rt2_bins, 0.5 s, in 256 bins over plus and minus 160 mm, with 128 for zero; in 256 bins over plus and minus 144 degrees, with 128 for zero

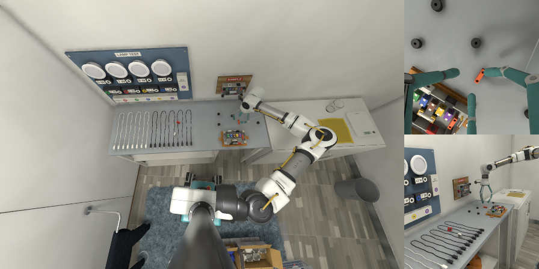R 612 -214 66, -3 10 -99, 18 -98 -11, 48, tips 0 -30 199, 27 15 199, -27 16 199. Base. Camera 106 5 1045, 34 4 -94, 10 -99 0

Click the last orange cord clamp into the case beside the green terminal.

0 128 129 125 127 128 128 184 128 128 128 128 128 128 128 128 128 128 128 128
